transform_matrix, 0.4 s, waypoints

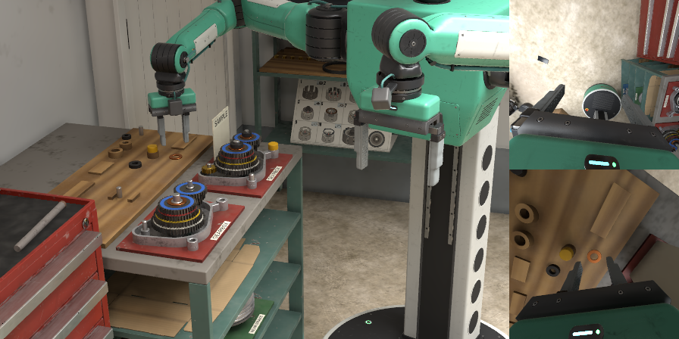R 295 -564 62, 0 -1 -100, -81 59 -1, 47. L 675 236 307, 0 0 -100, 0 -100 0, 110. Base. Camera 1765 771 836, -74 -55 -40, -58 81 -3
right matrix: -0.588 -0.809 0.001 0.295 -0.809 0.588 -0.011 -0.564 0.009 -0.007 -1.000 0.062; gripper: 0.047
left matrix: 1.000 0.001 -0.003 0.675 0.001 -1.000 0.001 0.236 -0.003 -0.001 -1.000 0.307; gripper: 0.110
base: 0.000 0.000 0.000

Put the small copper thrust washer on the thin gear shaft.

right matrix: -0.588 -0.809 0.000 0.297 -0.809 0.588 -0.013 -0.563 0.010 -0.008 -1.000 0.023
left matrix: 1.000 0.001 -0.001 0.675 0.001 -1.000 0.000 0.236 -0.001 0.000 -1.000 0.307
